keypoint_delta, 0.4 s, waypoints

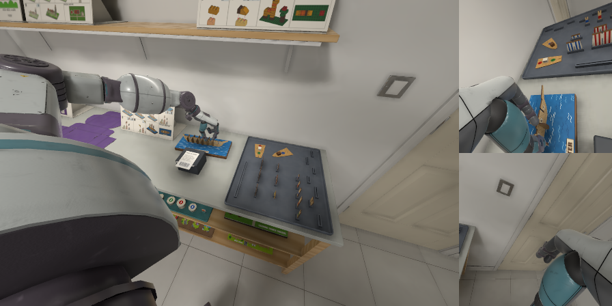R 557 145 94, 0 100 0, 74 0 68, 119, tips 21 -14 152, 30 130 154, 6 130 155. L -113 551 699, -7 100 -5, -93 -8 -35, 10, tips 21 -36 153, 23 -77 155, 9 -55 93. Base. Head 48 44. Camera 641, 0 69 72, 100 0 0

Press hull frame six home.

R500500502500500500500500500 L529464480492499497504501501t500502500i499493501m500500500 B500500500
